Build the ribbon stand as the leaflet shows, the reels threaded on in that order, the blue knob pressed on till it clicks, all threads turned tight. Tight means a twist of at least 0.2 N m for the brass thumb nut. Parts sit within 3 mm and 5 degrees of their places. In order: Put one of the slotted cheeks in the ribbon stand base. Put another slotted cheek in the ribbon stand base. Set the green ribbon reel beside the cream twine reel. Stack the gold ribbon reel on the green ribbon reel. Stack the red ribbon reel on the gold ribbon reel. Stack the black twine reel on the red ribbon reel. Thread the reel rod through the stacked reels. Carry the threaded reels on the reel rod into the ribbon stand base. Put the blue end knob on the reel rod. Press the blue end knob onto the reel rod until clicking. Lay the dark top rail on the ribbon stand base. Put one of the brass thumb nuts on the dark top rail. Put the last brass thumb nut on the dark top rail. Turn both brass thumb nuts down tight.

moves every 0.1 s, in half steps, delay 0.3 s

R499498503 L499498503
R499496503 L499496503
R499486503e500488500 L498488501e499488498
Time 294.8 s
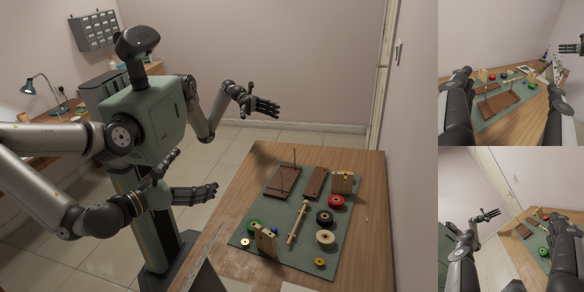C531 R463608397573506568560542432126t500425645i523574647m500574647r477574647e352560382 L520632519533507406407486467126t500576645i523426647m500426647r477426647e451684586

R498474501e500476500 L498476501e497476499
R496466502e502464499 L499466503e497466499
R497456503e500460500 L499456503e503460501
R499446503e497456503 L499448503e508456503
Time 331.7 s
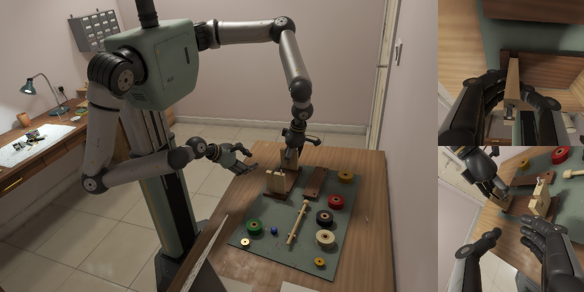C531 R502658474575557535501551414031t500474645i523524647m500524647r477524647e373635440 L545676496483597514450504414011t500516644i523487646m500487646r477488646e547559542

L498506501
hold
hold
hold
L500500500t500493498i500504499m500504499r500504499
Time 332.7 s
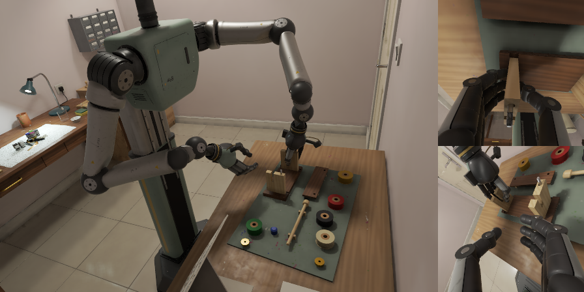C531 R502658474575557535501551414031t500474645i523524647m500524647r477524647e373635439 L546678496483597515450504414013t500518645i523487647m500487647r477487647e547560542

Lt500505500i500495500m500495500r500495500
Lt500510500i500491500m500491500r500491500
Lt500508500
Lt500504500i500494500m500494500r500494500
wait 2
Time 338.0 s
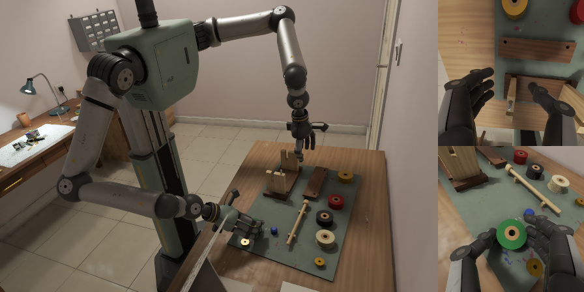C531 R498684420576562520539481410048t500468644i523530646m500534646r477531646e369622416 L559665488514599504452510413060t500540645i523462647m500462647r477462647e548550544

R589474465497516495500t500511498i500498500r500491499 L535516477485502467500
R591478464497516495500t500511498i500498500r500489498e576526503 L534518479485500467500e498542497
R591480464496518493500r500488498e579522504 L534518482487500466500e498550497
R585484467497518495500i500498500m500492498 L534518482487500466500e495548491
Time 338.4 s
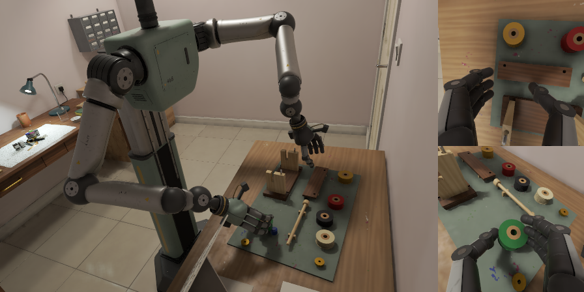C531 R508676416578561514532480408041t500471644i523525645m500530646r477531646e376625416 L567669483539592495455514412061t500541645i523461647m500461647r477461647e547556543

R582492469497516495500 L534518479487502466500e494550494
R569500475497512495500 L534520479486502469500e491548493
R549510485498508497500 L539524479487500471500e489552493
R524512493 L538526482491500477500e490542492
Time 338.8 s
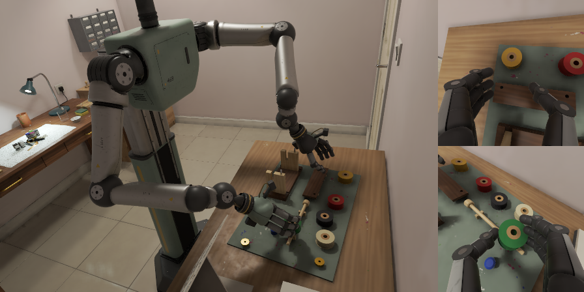C531 R529672407582558503519477405041t500471644i523523645m500530647r477531647e393630417 L576673479560579487459517411061t500541645i523461647m500461647r477461647e547565542

R509504499 L532526488495500487500e491532493
L522516494e493522497
R497498502 L509506499
hold
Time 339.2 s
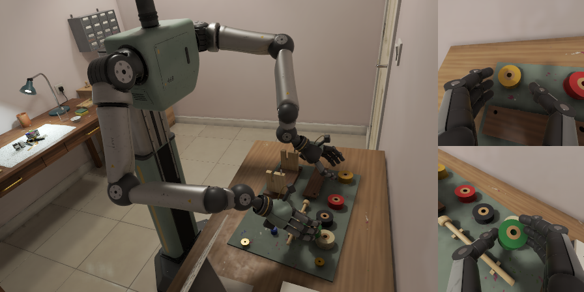C531 R540674403583556497513476404041t500471644i523522645m500529647r477531647e404632419 L586679474576562481462519409062t500541645i523461647m500461647r477461647e544576540

hold
hold
R520500498498500501500
R540502492496500500500
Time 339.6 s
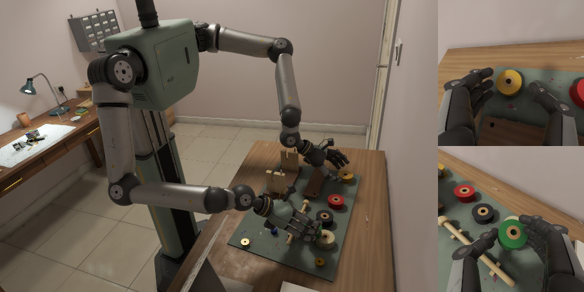C531 R540674403583556497513476404041t500471644i523522645m500529647r477531647e404632419 L588680473577561481462519409062t500541645i523461647m500461647r477461647e544577540

R543504493495500499500
R535510496496500500500
R518512499
R504510502
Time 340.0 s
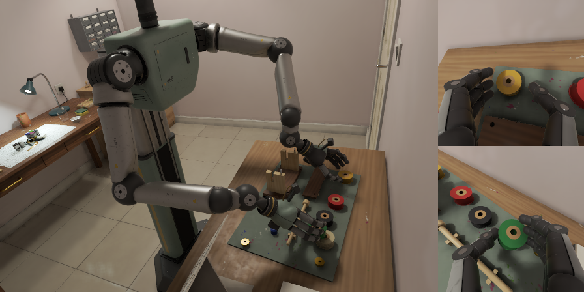C531 R545674402583556496513474404041t500470644i523522645m500529647r477531647e408632419 L588680473577561481462519409062t500541645i523461647m500461647r477461647e544577540

R497506502
hold
hold
hold
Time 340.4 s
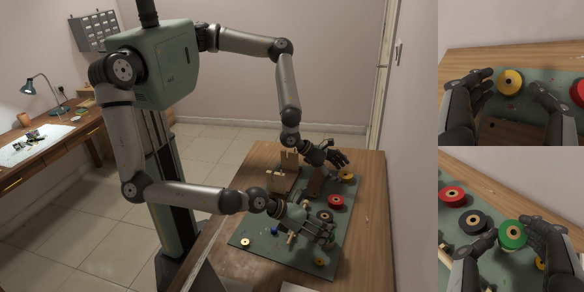C531 R550677402583556495513473405041t500470644i523522645m500529647r477531647e413633420 L588680473577561481462519409062t500541645i523461647m500461647r477461647e544577540

Rt500506499m500496499r500494499 L498500501
Rt500501500m500500501r500499500
Rt500499500i500501500m500501500r500501500
Rm500501500
Rt500499500i500502500m500501500r500501500
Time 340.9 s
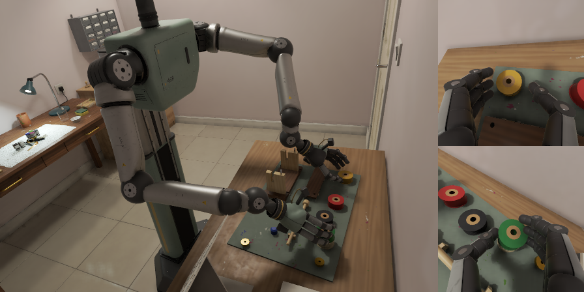C531 R549678402583556495513472405041t500470645i523522645m500529647r477531647e413633420 L588680473577561481462519409062t500541645i523461647m500461647r477461647e544577540

Rt500499500i500502500m500502500
Rt500495500i500506501m500506500r500505500
Rt500490500i500513501m500511500r500509500
Rt500491500i500513501m500512499r500510499
Ri500510500m500510499r500505499
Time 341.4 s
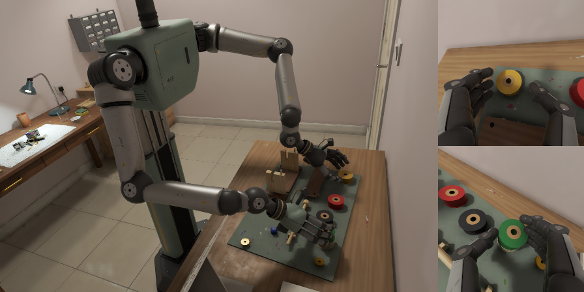C531 R549678402583556495513472405044t500469645i523524645m500531647r477533647e413633420 L588680473577561481462519409062t500541645i523461647m500461647r477461647e544577540

Ri500506501m500502500r500500499
Rm500497500r500497500
hold
hold
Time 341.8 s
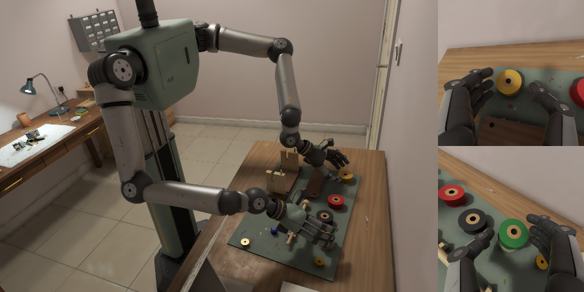C531 R549678402583556495513472405063t500461645i523536646m500542646r477542647e413633420 L588680473577561481462519409062t500541645i523461647m500461647r477461647e544577540

L508508502
L517516501e496516500
L518518499e496520505
L516514500e496516500
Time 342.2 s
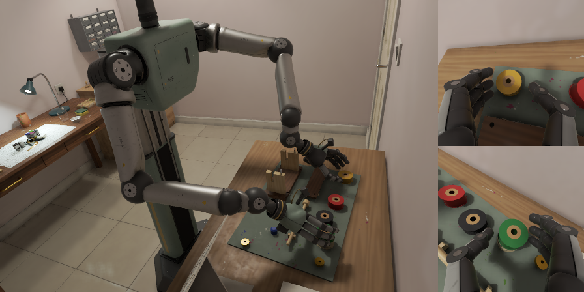C531 R549678402583556495513473405062t500460645i523539647m500540646r477539646e413633420 L588680473577561481462519409062t500541645i523461647m500461647r477461647e544577540

L509508499e497510499
R498498501
hold
hold
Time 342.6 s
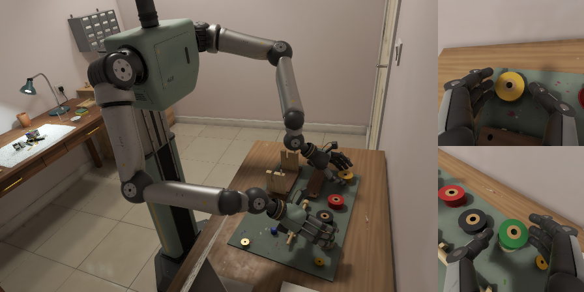C531 R549678402583556495513473405062t500459645i523539647m500540646r477539646e413633420 L592684473577561481462519409062t500541645i523461647m500461647r477461647e543581540

hold
R489478502 Lt500498500i500502500m500502500r500502500
R478456502 Lt500495500i500505500m500505500r500505500
R470436497500498500500 Lt500491500i500509500m500509500r500509500
R469420491503496501500 Lt500489500i500511500m500511500r500511500
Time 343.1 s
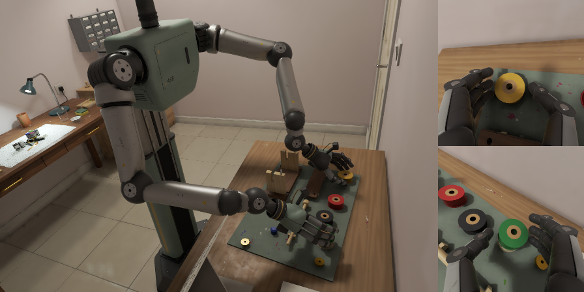C531 R549677402583556495513473405062t500459645i523539647m500540646r477539646e413633420 L592685473577561481462519409061t500541645i523461647m500461647r477461647e543581540

R476410472504494502500 Lt500498500i500501500m500502500r500501500
R486412457505492501500e509462445 L498494501t500495499i500501499m500503499r500501499
R490418441508488502500 L496476498500502500500t500490498i500502499m500506498r500502499
R488428430510486501500 L491458489499506498500t500488497i500505499m500508498r500505499
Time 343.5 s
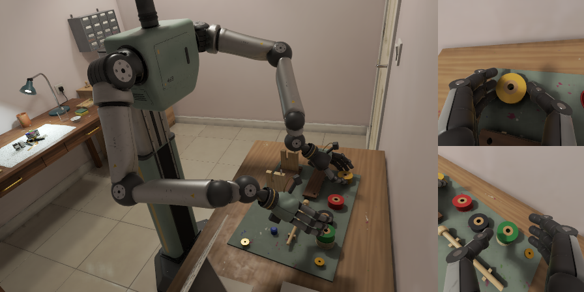C531 R543663400583556497515473405062t500459645i523539647m500539646r477539646e408631416 L592684473577561481462519409049t500534645i523470647m500467647r477470647e543581540

R484448419511484503500 L471454464499516498500t500487497i500507499m500507499r500508499
R480468409512482504500 L450462439501526497500i500506499m500507499r500511498
R481482399514480503500 L440468424500532496500e494486475
R483494405514480503500e558416444 L441474421500532496500t500490498i500503500m500508499r500512498e493490476
